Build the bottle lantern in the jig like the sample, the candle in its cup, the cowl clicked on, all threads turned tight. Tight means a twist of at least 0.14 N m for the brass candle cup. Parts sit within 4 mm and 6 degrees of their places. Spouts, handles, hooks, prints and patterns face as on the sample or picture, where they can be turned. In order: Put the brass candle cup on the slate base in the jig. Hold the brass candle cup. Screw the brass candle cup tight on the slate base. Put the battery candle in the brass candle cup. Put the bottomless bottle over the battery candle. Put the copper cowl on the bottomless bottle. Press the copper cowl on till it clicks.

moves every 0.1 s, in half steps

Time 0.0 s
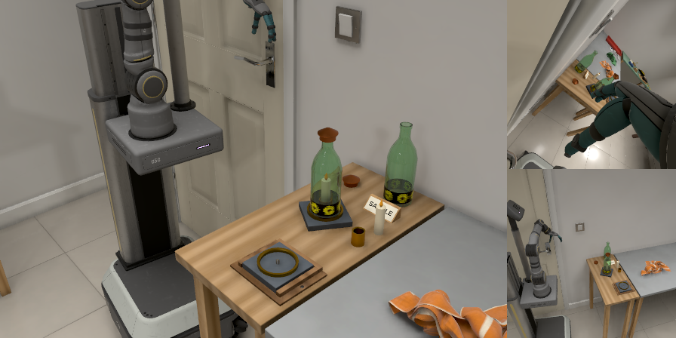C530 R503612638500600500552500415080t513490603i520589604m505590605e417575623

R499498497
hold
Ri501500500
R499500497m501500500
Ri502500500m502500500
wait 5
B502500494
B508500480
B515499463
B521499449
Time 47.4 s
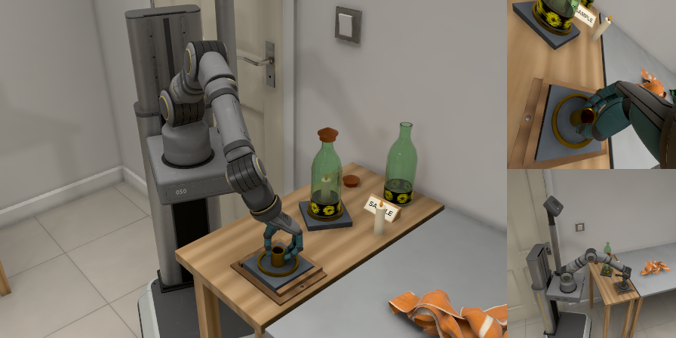C530 R507683473479598501598521495024t512518604i520555605m506555605e470596537

R493500495500658500500
R493500497500658500500
R493500497500658500500e578496577
R492502499500658500500e602520581
R491500500500656500500
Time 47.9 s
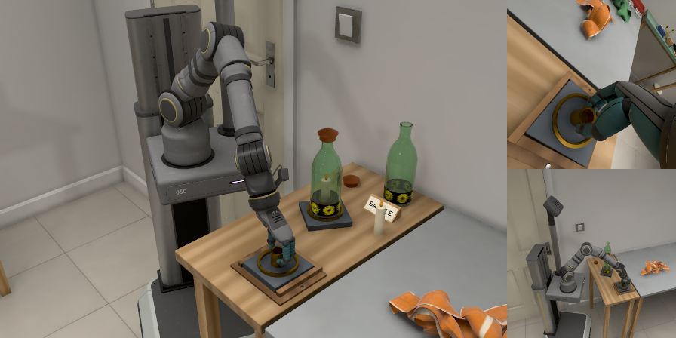C530 R506683473491598520543522412024t513518604i520555605m506555605e481592551

R493500501497644501500
R495498502497628503500
R497498503497606503500
R497498503499586502500
R497498501499574502500
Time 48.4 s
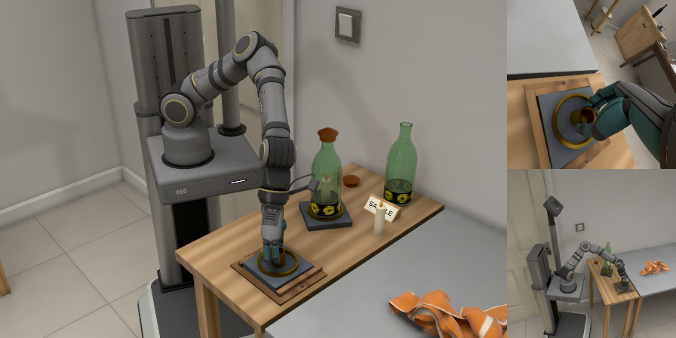C530 R506683473508598519463521409024t513518604i520555605m506555606e498603561

R497498501502568501500
R497498501502566501500
R497500501500564500500
R497500501500564500500
R497500503500564500500e516542487
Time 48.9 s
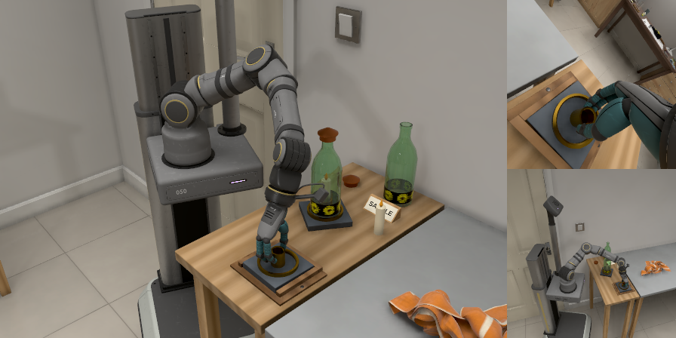C530 R506683473516598513428521434024t511518604i520555605m506555606e503611561

R497500503502564501500t506522494m499487494
R498500504502564501500
R498498504503564499500
R498498504501564498500t509522493
R498498504501552498500
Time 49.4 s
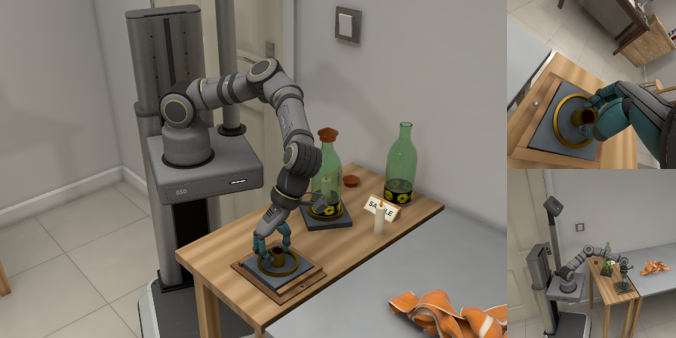C530 R506683473520598506407521470024t509518604i520555605m506556606e505618557

R498500504500540500500
R498498499500494500500
R498498499
Rt510522494
hold
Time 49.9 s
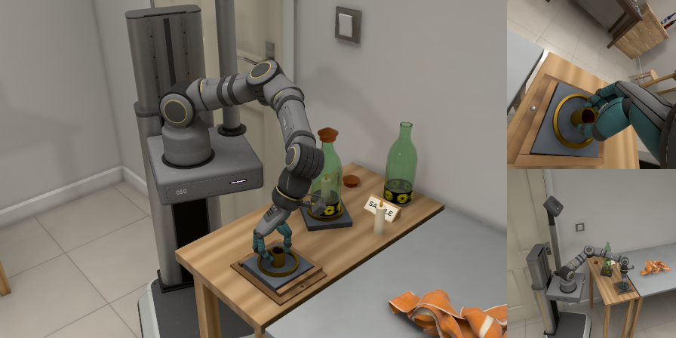C530 R506683474520598504405520475024t511518604i520555605m506556606e504619556

hold
Rt506517496i499493498m499489496
R498498499501500498500t502506499i500498499m500496499
R498498499501498498500t500499500i500501500m500501500
R498496499t500499500i500501500m500502500
R498486499500500500500t500498500i499502500m500502500
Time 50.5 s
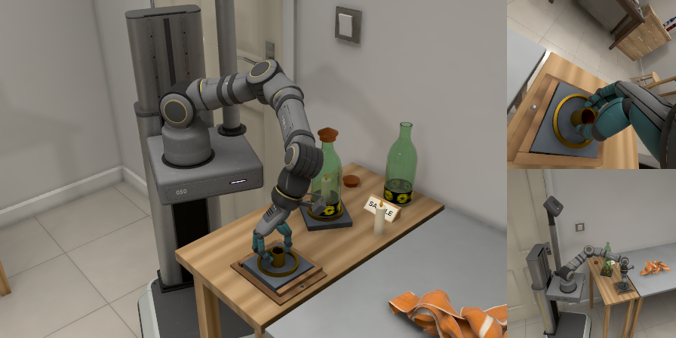C530 R506683473520598505406521474028t512516604i521556605m505558606e504618556

R500472500t500498500i500502500m500502500
R510452502499494502500t500495500i500506500m500506500
R525438507499484502500t501492500i500511501m500511500
R557430514498464506500i500512500m500511499
R587432520496446509500
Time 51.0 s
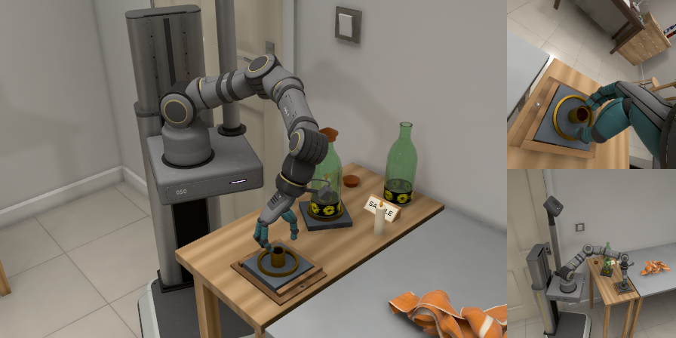C530 R509675474518598506408519467046t512509604i520567606m505568606e504615559

R611440531495434511500e511490546
R623450542493432510500m500501500e513496549
R627458553493436510500
R628466562492442508500
R627472568492446508500
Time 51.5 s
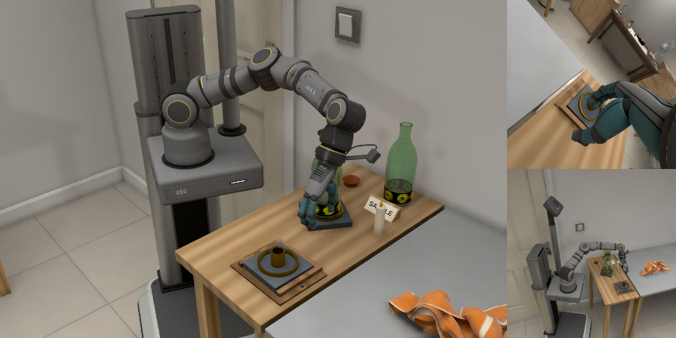C530 R532665483508599507429511430051t513507604i520571605m505571605e506614568

R625476574493450506500
R623482577493452506500
R621488578494454504500
R617498577492452503500
R606510572492452503500
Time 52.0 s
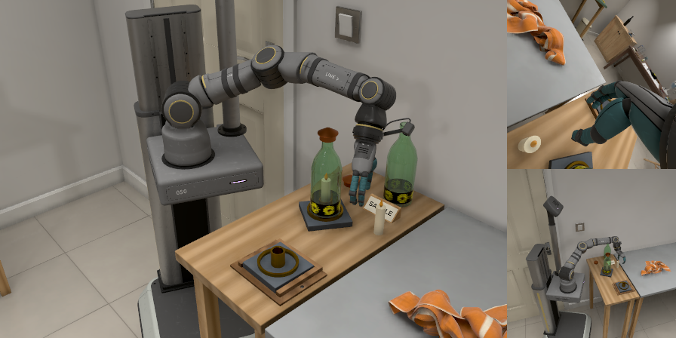C530 R556662497502600504455505411051t513507604i520571605m505571605e508615574

R582524557493458501500
R553532538493466501500
R527530518496478500500
R512518507e504510515
R504506502500494500500e503508508
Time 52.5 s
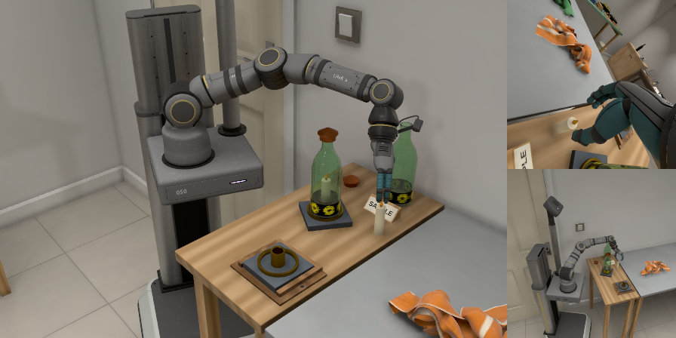C530 R567667505500600500476500403051t513507604i520571605m505571605e509618579

hold
R498500499
hold
hold
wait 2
R498514499t500506500i499494500m500495500
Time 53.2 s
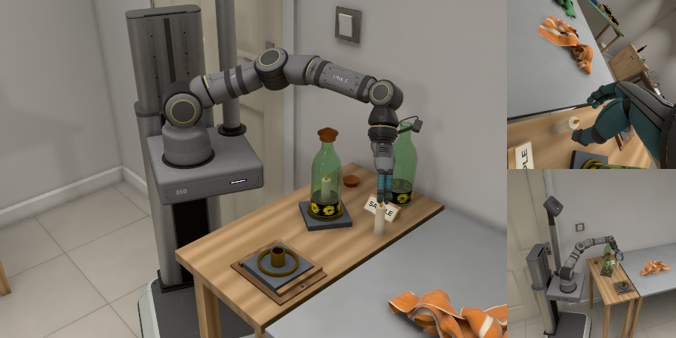C530 R568667505500600500477500403051t513507604i520571605m505571605e509619580

R496530498
R496546498t500506500i500495500m500495500
R496552498t500504500i500495500m500495500
R496552498t500504500i500495500m500495500
R498548499t500504500m500495500
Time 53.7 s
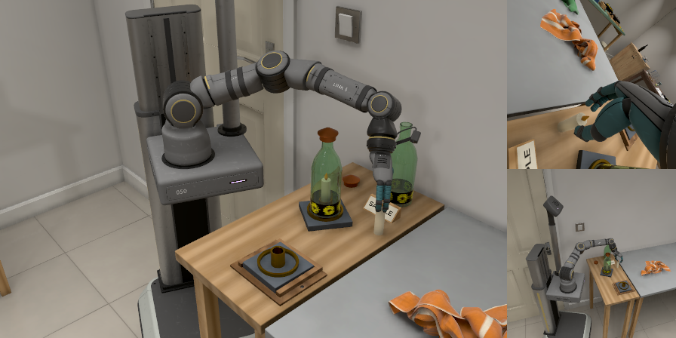C530 R567675505500600500477500403036t513515604i520562605m505563605e510621581

R498532499t500504500i500496500m500495500
R498518499t500504500i500496500m500495500
Rt500504500i500496500m500495500
Rt500504500i500496500m500495500
Rt500504500i500496500m500495500
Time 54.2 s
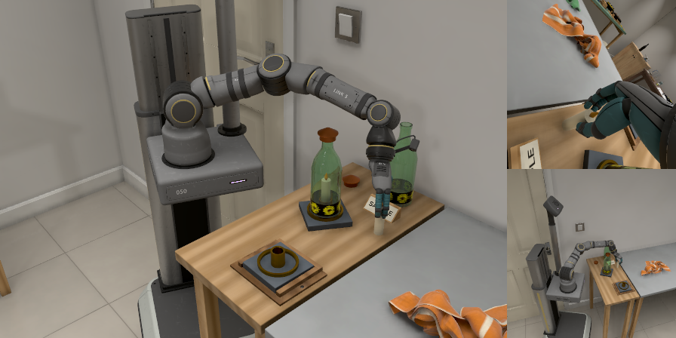C530 R567679505500600500477500403023t513520604i520557605m505556605e511623581

Rt500504500i500496500m500495500
Rt500504500i500496500m500495500
Rt500499500i500496500m500500499
Ri500495500m500501500
Rt500504499i500499500m500498499
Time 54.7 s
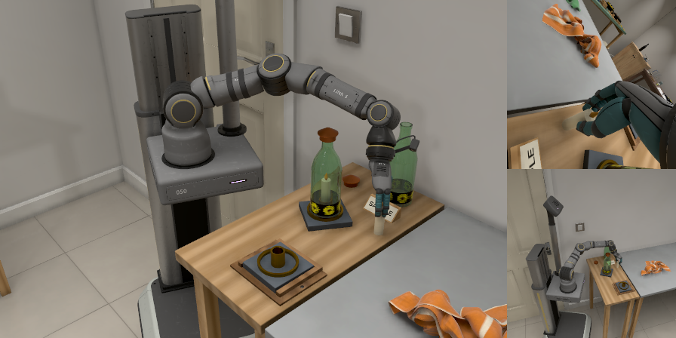C530 R567679505500600500477500403018t513521605i520551605m505553605e511623581

Rt501512498i499498499m500494499
Rt501513497m500494498
R498496499t501513497i499495498m500494498
R496484498m499493497
R493466495
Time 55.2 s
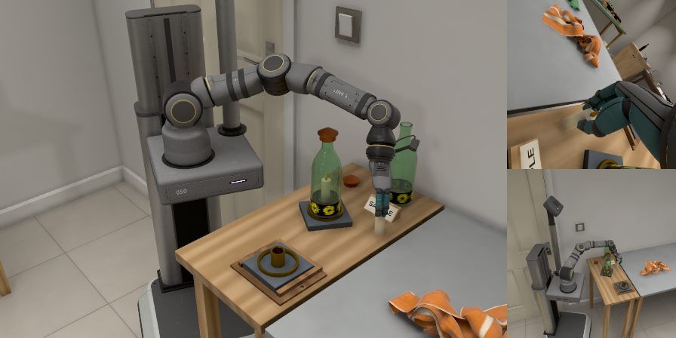C530 R567679505500600500477500403015t513524605i520552605m506552606e510623581

R476448479
R458434462
R433430443
R415434430
R399442426500502500500
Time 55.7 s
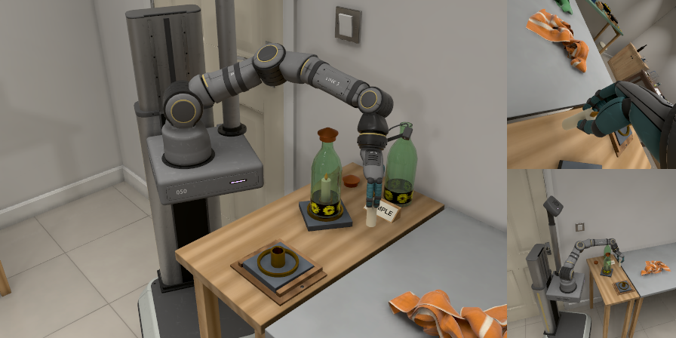C530 R559667498500600500477500403015t513524605i520551605m505552605e508615580

R390450426e475450493
R381458433t500513496m500493497
R377464438t500515496i499494498m500492497
R372470444t501516495i499493498
R370476448m500491496
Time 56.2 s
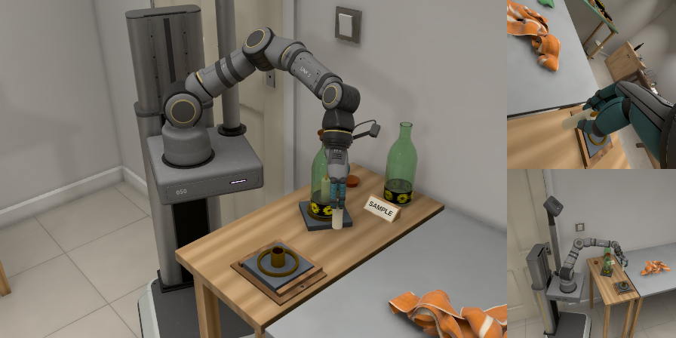C530 R537659485501600500476500403015t513524604i520551605m505552605e502604579

R367482451
R368488452
R375498457
R390508461e474474480
R421522472
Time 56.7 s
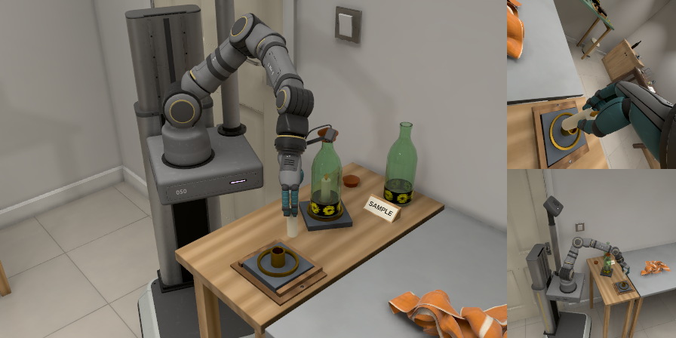C530 R512657476500600500476500403014t513524604i520551605m505552605e494595576

R451532483t500513496i499494498m500492497
R475526492t500511497i499495498m500493497
R488516497
R494506498
Ri499496499
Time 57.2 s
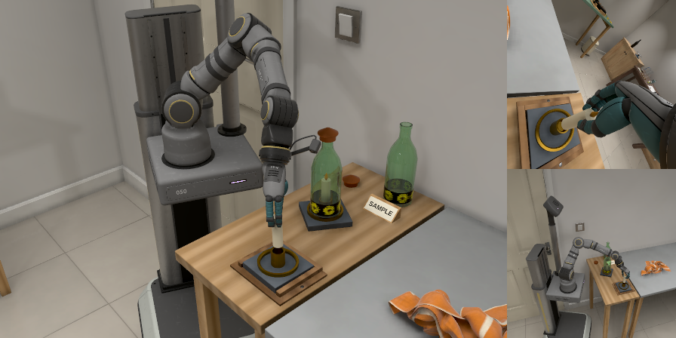C530 R506661474500600500476500403015t513524605i520551605m506552605e494595574

hold
hold
hold
R501504498501500503500
R502508496503500503500
R502512496502500505500t500512496i499495498
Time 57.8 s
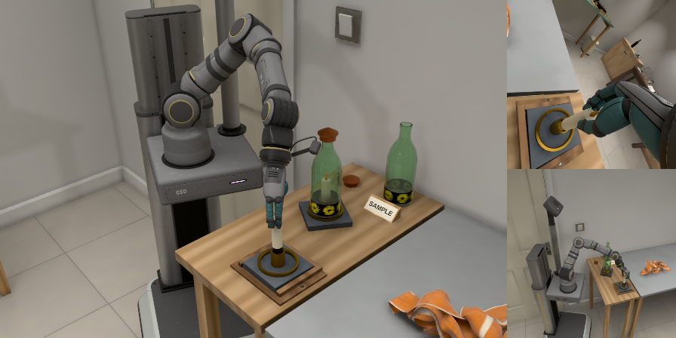C530 R506662473499600501476500403015t513524605i520552605m506552605e494595574

R502514496503500503500t500513496
R502514496
R501514498
R499512497
R498512499
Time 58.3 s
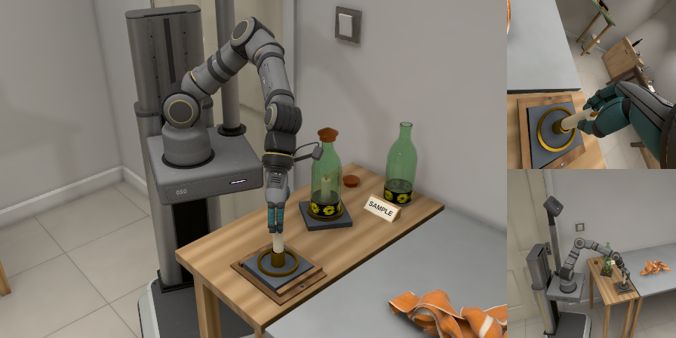C530 R507665473498600502476501403015t513524604i520551605m506552605e496597572

R498512499
R498514499
R498514499
R498514499
R498512499
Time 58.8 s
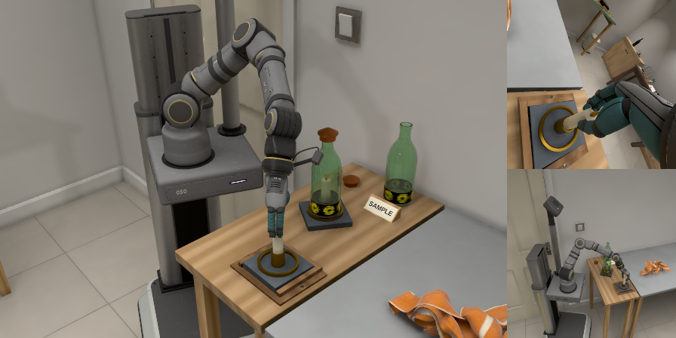C530 R506668473498600502476501403015t513524604i520551605m506552605e496598572

R498512499m499492496
R498512499
R498512499
R498510499
hold
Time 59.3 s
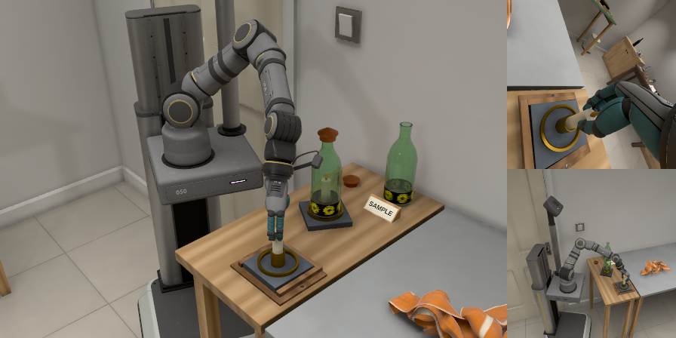C530 R506670473498600502476501403015t513524604i520551605m505551605e497598572

R498498499t501515496i499495499
hold
hold
Rm500492497
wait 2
Rt500507498i500497499m499496498
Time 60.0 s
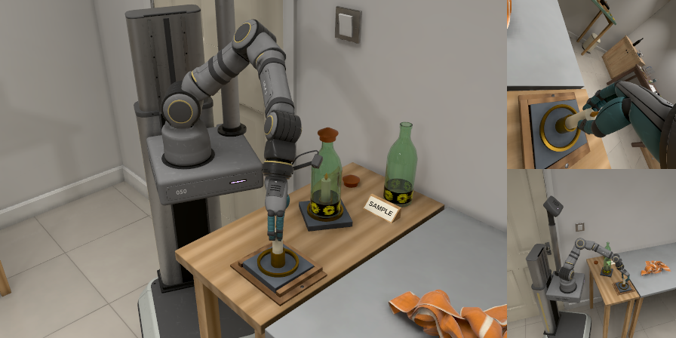C530 R506669473498600502476501403015t513524604i519552605m506552605e497598572

R498500499500498500500t499500500i500499500m499500500
Rt500499500i500501500m500501500
R498498499t500499500i500502500m500502500
R498486499t500498500i500503500m500502500
R499472497t500498500i500503500m500503500
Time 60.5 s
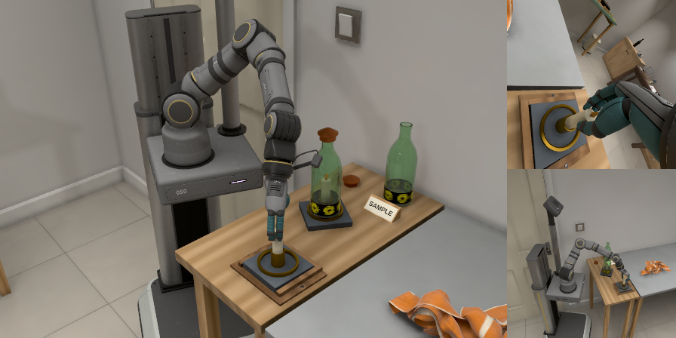C530 R506669473498600502477501403020t513521605i520554605m505554605e496598572

R501454498t500492500i500509500m500509500
R504440500500494500500t500488500i500514500m500514500
R523436508500480500500t500485500i500517500m500517500
R547440516500462500500t500490500
R578446527500446500500
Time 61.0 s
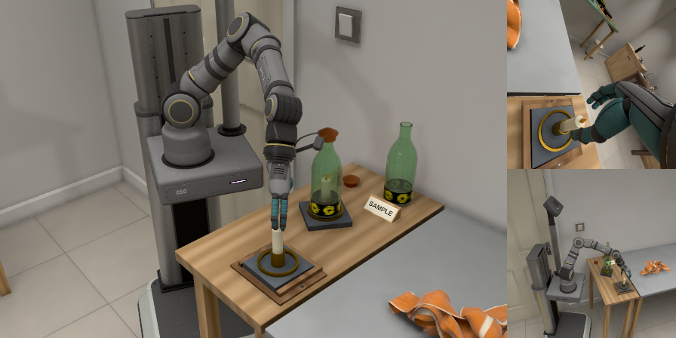C530 R509659474497600501485501401052t513507605i520572605m505572605e492593574

R604450536501434498500
R620454545501430498500
R625458554501430498500
R623460564501434498500
R618460575499438497500
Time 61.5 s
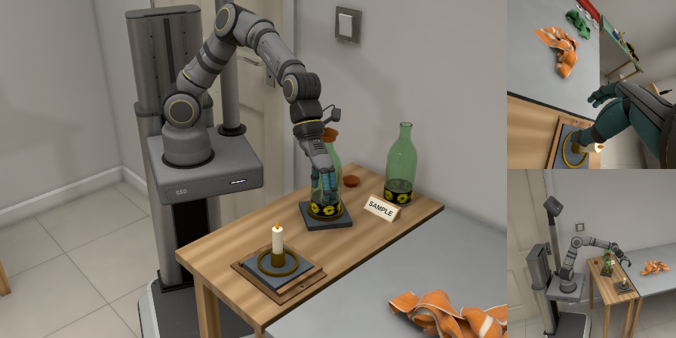C530 R532650483497600501530501405056t513505605i520574605m505574605e485588574

R612458583500442496500
R609458591502446496500e489492515
R605458595501450498500
R601460598501454498500
R595460602501458498500
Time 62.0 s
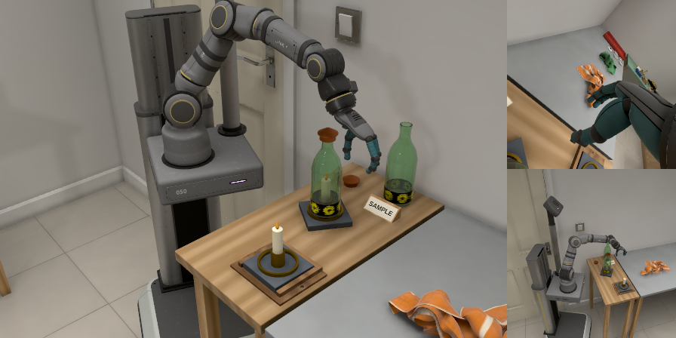C530 R554642501498600499562501421056t513505605i520574605m505574605e483586577

R592460605501460498500
R591460607503462499500
R591462607503462499500
R591464607503462499500
R590468609501462498500
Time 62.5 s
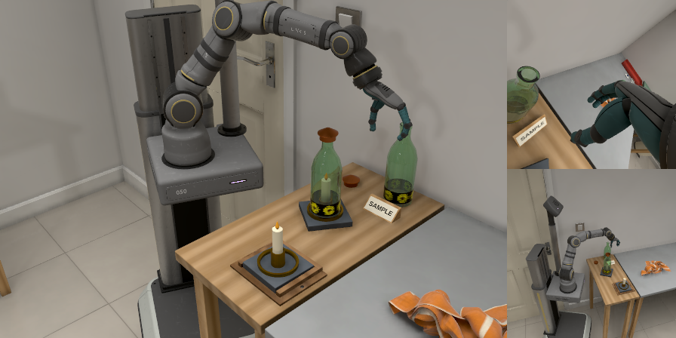C530 R572635522499600500580501440056t513505605i520574605m505574605e485587579

R587478605501464498500
R580488598501466498500
R561506575501474498500
R541518551501482498500
R521520527
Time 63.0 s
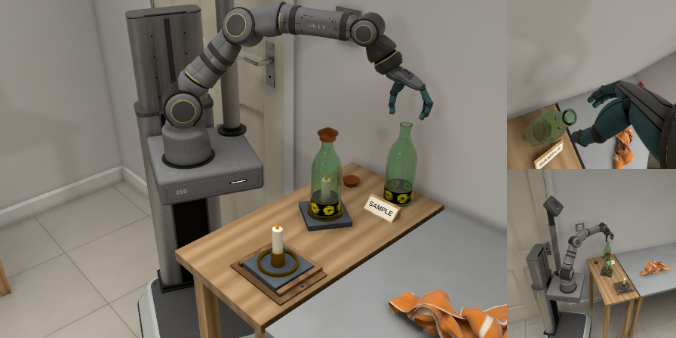C530 R587633539499600500591500458056t513505605i520574605m505574605e491591580

hold
hold
hold
hold
hold
R496518498502498501500t500504500i500495500m500495500
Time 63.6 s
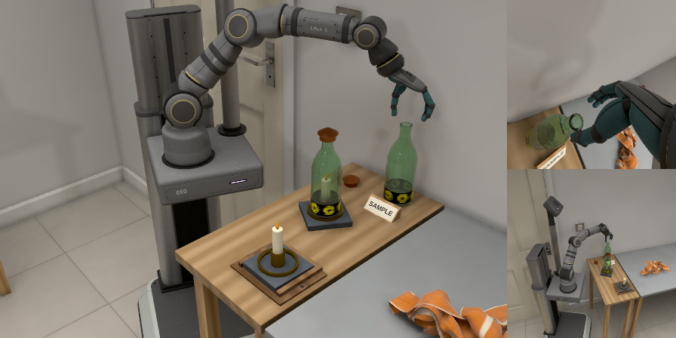C530 R588635541500600500592500460056t513505605i520574605m505574605e491592581

R496538500
R496554500t500504500i500495500m500495500e502502510
R497556501501500498500t500504500i500495500m500495500e503504512
R498540499t500504500i500495500m500495500
R498524499t500504500i500495500m500495500
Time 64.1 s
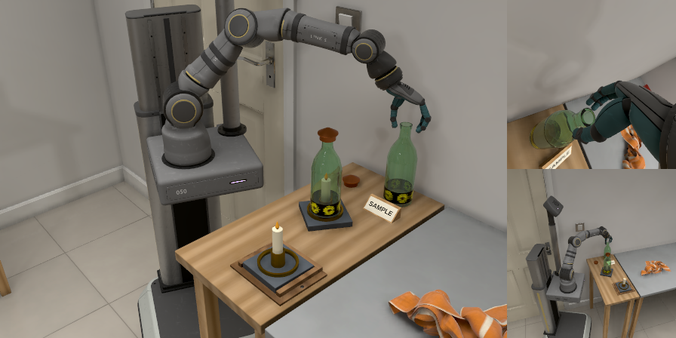C530 R588644541500600501592500461043t513510605i520566605m505566605e492592582

Rt500504500i500495500m500495500
Rt500504500i500495500m500495500
Rt500504500i500495500m500495500
Rt500505500i500495500m500495500
Rt500505500i500495500m500495500
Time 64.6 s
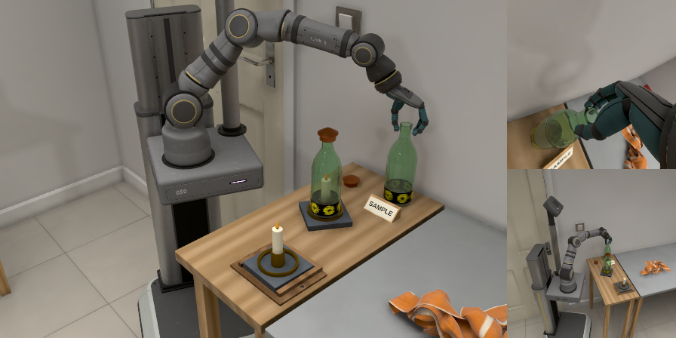C530 R588645541500600501592500460029t513516605i520558605m505558605e492592582

Rt500505500i500495500m500495500
Rt500501500i500495500m500495500
Ri500495500m500495500
Ri500494500m500500499
Rt500507499i500498499m500498499
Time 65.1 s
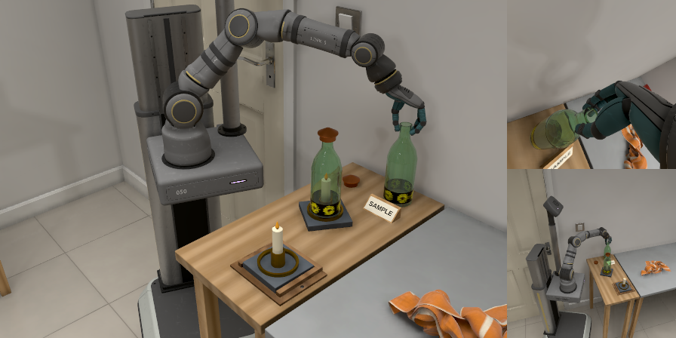C530 R588645541500600501592500460023t513517605i520551606m505553605e492592582

Rt501514497i499497498m500496498
Rt501516497i499496498m500494498
Rt501513497i499495498
Ri499494498m500493498
R499496497
R499482497
R497466497
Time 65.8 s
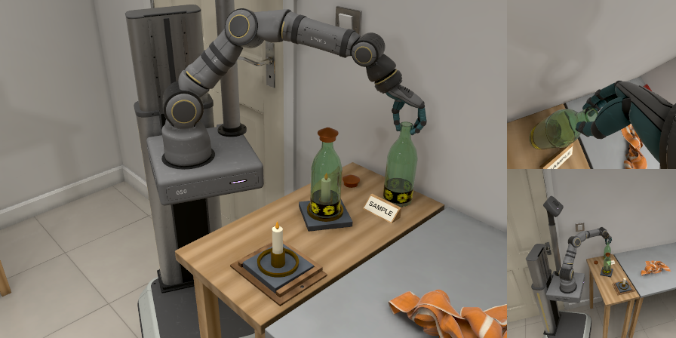C530 R588644541500600501592500460020t514520605i520552605m505553606e492592582

R493442486500502500500t500513497m500493497
R485424474500504500500t500515496i499493498m500492496
R475414452500506500500t500517496i499492498m499491496
R465414435t501517495
R458420421500506500500
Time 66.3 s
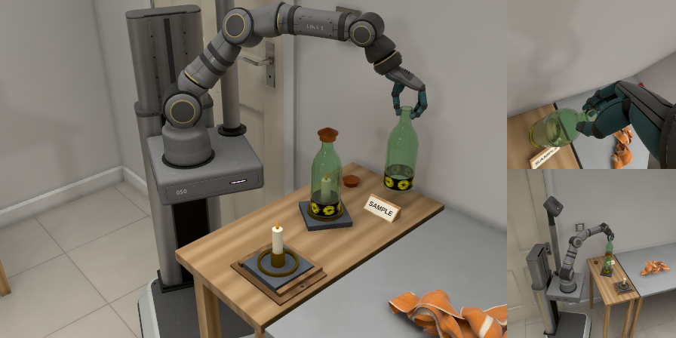C530 R584630534500600501591500458019t513521605i520551605m505553605e490591579

R453428412t501517495
R451436407500504500500
R448442403500504500500
R447446401
R445448400500504500500
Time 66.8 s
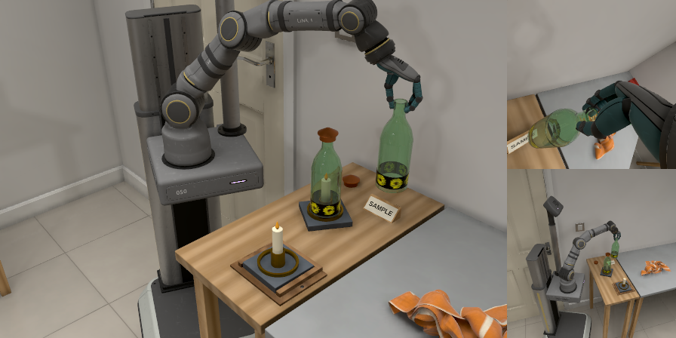C530 R575619516500600501590500456018t514521604i520551605m505553606e489591570

R443452401
R437454403500504500500
R431454407
R425454411500504500500
R420456417
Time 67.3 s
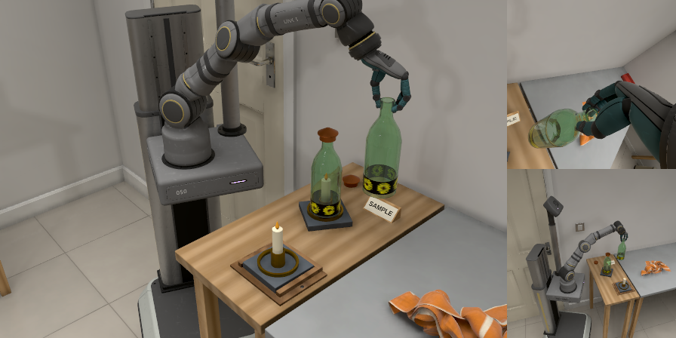C530 R563610497500600501589501453018t514521604i520551605m505553606e487593558

R413458423500504500500
R407458429500504500500
R401460437500506500500
R396462444
R391466450500506500500
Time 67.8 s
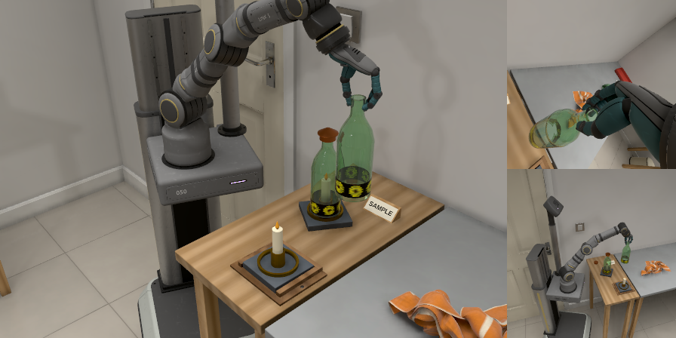C530 R544603484500600501587500451018t514521604i520551605m505553606e481593550

R388470458500506500500
R384472465498506499500e460466517
R383476469500508500500t499516496m500490496e460466522
R382484471499512502500e459466524
R384496471499518502500e459466530
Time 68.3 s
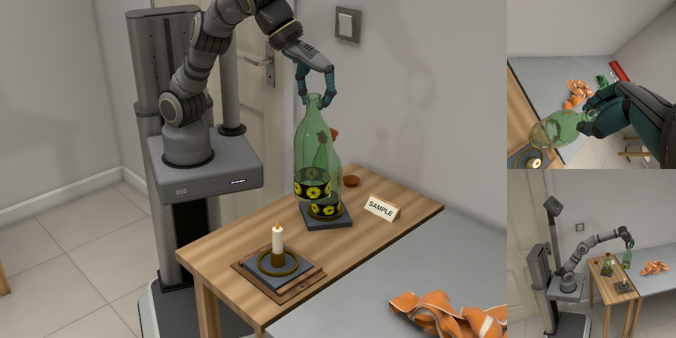C530 R522598477500600501584500446018t513521605i520551605m505553606e472586553

R389512474499524502500e460468537
R411532479500530500500
R433552484500534500500
R458574491500530500500
R477594497499524502500
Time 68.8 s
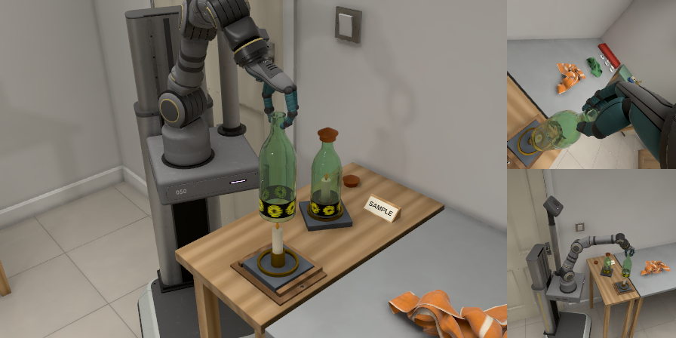C530 R508607473500600500572500431018t512521605i520550605m505553606e465581561

R489606500499516502500
R496612500
R498604499
R498592499t501517495
R500576500
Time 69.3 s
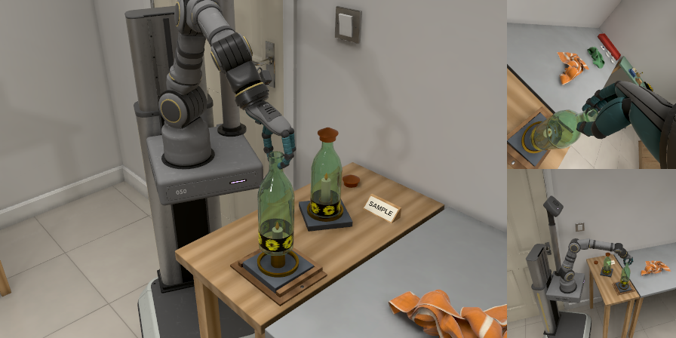C530 R507628473500600500568500427018t512521605i520550605m505553606e463579565

R497560501
R497540501
hold
hold
hold
